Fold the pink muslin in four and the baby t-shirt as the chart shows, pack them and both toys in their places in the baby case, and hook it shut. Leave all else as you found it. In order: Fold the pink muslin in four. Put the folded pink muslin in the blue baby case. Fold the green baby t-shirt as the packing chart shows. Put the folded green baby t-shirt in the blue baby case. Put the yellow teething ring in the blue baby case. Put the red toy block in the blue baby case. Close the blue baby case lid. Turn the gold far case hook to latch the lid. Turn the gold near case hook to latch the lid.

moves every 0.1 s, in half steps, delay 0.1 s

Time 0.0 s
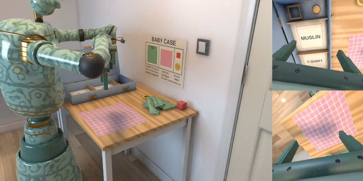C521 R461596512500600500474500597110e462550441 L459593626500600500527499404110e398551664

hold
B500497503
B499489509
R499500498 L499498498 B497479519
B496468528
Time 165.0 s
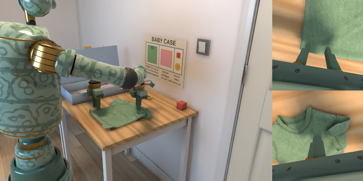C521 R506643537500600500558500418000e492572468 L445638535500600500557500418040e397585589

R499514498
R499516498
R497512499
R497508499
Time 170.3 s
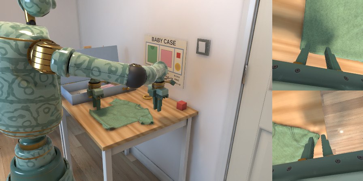C521 R530630508500600500558500418020e500561444 L445638535500600500557500418040e397585589

R497498503
R493500511500500500504 L500500500
R487500522 Le497508497
R481500530 L500502500
R476500539
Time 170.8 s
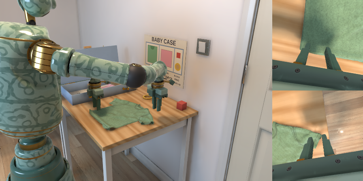C521 R528630511500600500558500418024e500562447 L445639535500600500557500418040e397586589

R472500546500500500503 L498502501
R467502555 L498504501
R464502560 L498504501
R461502563 L500504500
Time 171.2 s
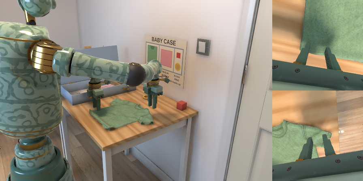C521 R522630522500600500558500418027e498563456 L445639535500600500557500418040e397587589

R460502566500500500504 L500504500
R458502566 L500506500
R458502566
R460504566 L500504500
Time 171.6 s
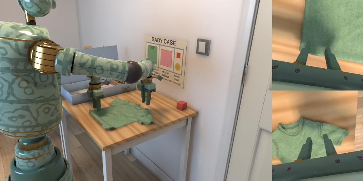C521 R514631535500600500558500418031e494564469 L445641535500600500558500418040e396588588

R462504565500500500503 L500504500
R462504560 L498506501
R465504555 L498504501
R468506548502500499500 L497504499
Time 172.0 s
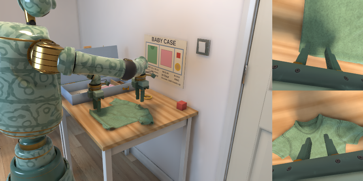C521 R506632548500600499558500418034e488564481 L445642535500600500557500418040e396588588

R473506542502500499503 L499504498
R478508538 L499504498
R477512536 L500504500
R476520534 L500504500
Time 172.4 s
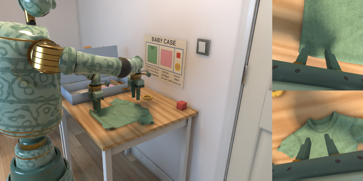C521 R501634557500600500558500418037e482565490 L445643535500600500557500418040e396589588

R477524532 L500504500
R481526530
R481526530500500500503 L500502500
R482526526 L500504500
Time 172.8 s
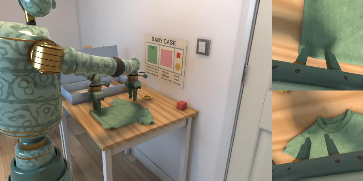C521 R496639564500600500558500418037e472567499 L445644535500600500557500418040e395589588

R485522523
R492516518 L497502499
R493510511
hold
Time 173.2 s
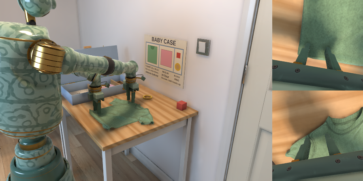C521 R493644568499600500558500418040e460567508 L445644535500600500557500418040e395590588

R500502500
hold
hold
R501498502501500497500e524508483 L500500500
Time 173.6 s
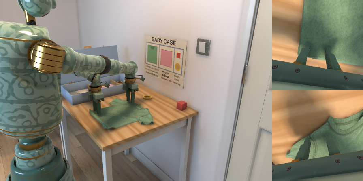C521 R493644568500600500558500418040e459567508 L445644535500600500557500418040e395590588

R502500499503500497500e549516465 L500500500501500497500
R505502496505502492500e558516456 L501502497504500492500
R501502496507500489500 L499502498507500489500
R499502496509500488500 L497502499509500488500
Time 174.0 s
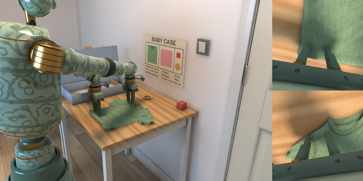C521 R494645568504600503557500418040e469570500 L445645535504600502558500418040e394590587

R501504496510500488500 L498502501509500488500
R503504497510500488500 L500504500510500488500
R501504496510500488500 L502502499510500486500
R499504496508500487500 L499502498508500487500
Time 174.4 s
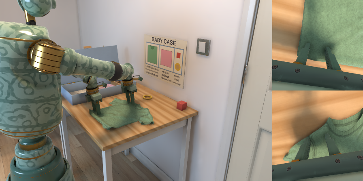C521 R494645567513599509557500418040e476572493 L445646535512599509558500418040e393592587

R501502497509500488500 L500500500507500489500
R500500500505500492500 L500500500505500492500
R501500497504500494500
L497500499501500497500
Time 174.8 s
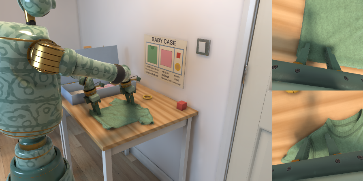C521 R494646567521597514558500418040e478573490 L445646535519597513558500418040e393592587

L498500501
hold
hold
hold
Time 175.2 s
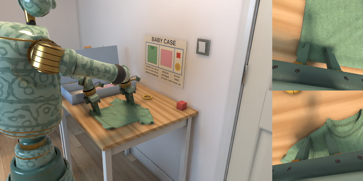C521 R494646567521597515558500418040e478574489 L445646535520597514558500418040e392593587

R500500500 L499502498
R500502500
hold
L500500500
hold
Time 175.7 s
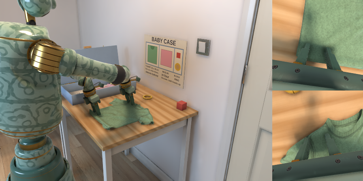C521 R494646567521597515558500418040e478574490 L445646535520597514558500418040e392593587

hold
R497500499 L500500500
R497502499
hold
R500500500
hold
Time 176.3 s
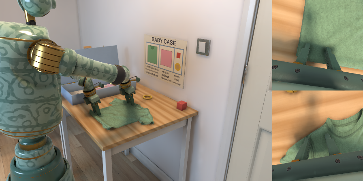C521 R494647567521597515558500418040e478574490 L445647535520597514558500418040e392593587

hold
R500500500 L499502498
R500502500 L499504498
hold
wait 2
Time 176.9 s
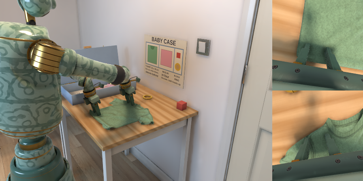C521 R494647567521597515558500418040e478574490 L445647535520597514558500418040e392593586

R499500498 L500502500
R499502498
L498504501
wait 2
R498500501
R498502501
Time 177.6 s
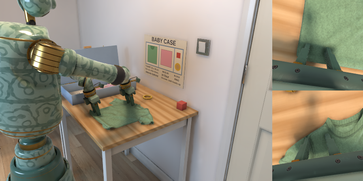C521 R494648567521597515558500418040e478574490 L445647535520597514558500418040e392593587

R500502500
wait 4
R500502500
hold
hold
hold
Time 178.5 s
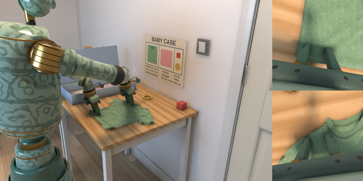C521 R494648567521597515558500418040e477575490 L445647535520597514558500418040e392593587

R500500500500500500491 L500502500500500500490
R500502500 L500504500500500500490
hold
hold
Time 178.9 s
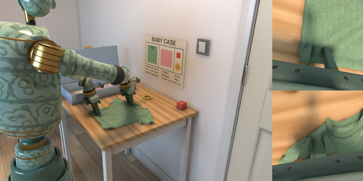C521 R494648567521597515558500418031e477575490 L445647535520597514558500418031e392593586

R500502500500500500492 L500504500500500500493
hold
R500502500500500500492 L500502500500500500492
hold
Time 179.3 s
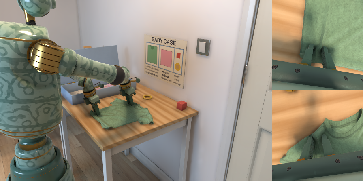C521 R494648567521597515558500418015e477575490 L445647535520597514558500418016e392593586

hold
R498502501500500500494 L497504499500500500493
hold
R499502498500500500497
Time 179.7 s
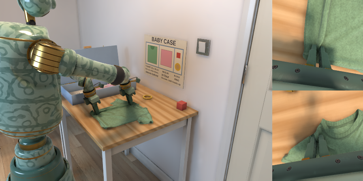C521 R494648567521597515557500418009e477575490 L445647535520597514558500418008e392593586

hold
L500504500499500503495
hold
L500502500500500500500
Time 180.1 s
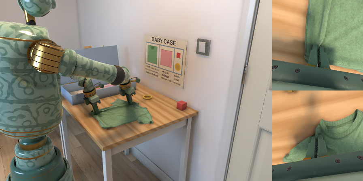C521 R494648567521596515558500418005e477575490 L445647535520597514557500418004e392593586

hold
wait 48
R499500498 L499500498
R501496497 L501496497
R502488495 L502490495
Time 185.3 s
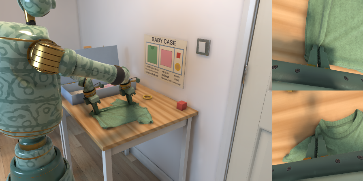C521 R494648567521597515558500418005e478574490 L445647535520597514557500418004e393593586

R504482492 L504482494
R505476492 L504476492
R507472491 L505472490
R507468489 L507470489
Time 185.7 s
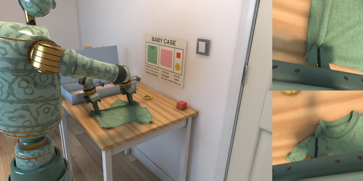C521 R495645566521597515557500418004e480573488 L446644534520597514557500418004e394592586

R508468487 L508468487
R510466486 L508468487
R510468486e521474486 L508468487
R508470487 L509470484
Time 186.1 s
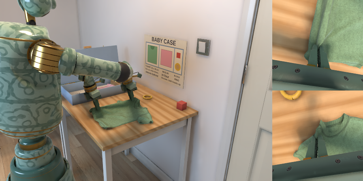C521 R497637563521596515557500418004e485568484 L448636531520597514557500418004e400588585

R509470484 L510470486
R510472481 L511472483
R512472481 L512472481
R515472477 L515472477
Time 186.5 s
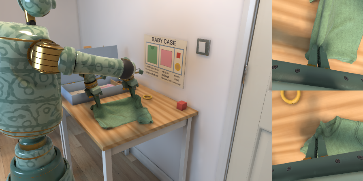C521 R499632560521597515557500418004e489564480 L450631528520597514557500418004e405583583

R518470472 L518470474
R521470469 L519470470
R521470469 L518470468e530480472
R519472470 L519470470e528482471
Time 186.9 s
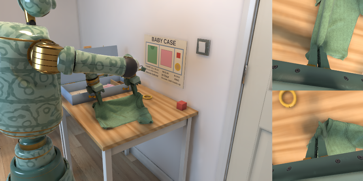C521 R503625554521596515558500418004e493560474 L454624522520597514557500418004e412579578

R519474470 L520472472e527482473
R518476472 L518476474e523482475
R515480477 L515480477e520484478
R509484484 L511486483e514488484
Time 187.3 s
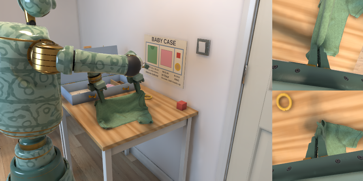C521 R507621549521597515557500418004e496558469 L458620517520597514557500418004e416576574

R507490489 L505490490e509494490
L502494495
hold
hold
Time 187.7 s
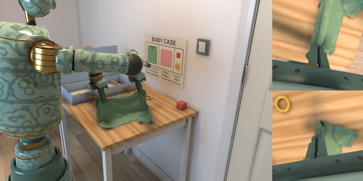C521 R509619546521597515557500418004e497556467 L460617515520597514557500418004e418574572

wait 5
R498502501 L496502501
R495506504497500499500 L495506504499500498500
R493512509497500497500 L493512509497500497500
R491514512494500496500 L491516512495500498500
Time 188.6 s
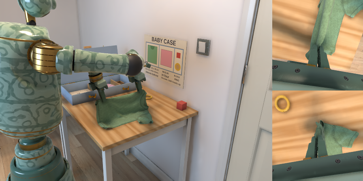C521 R508620547522597514557499418004e496557469 L459618515521597513557499418004e416576573

R490518514 L490520512495500498500
R488518515497502497500 L488520513497502497500
R488520515497502497500 L486520516497502497500
R487520517494500496500 L487520517495500498500
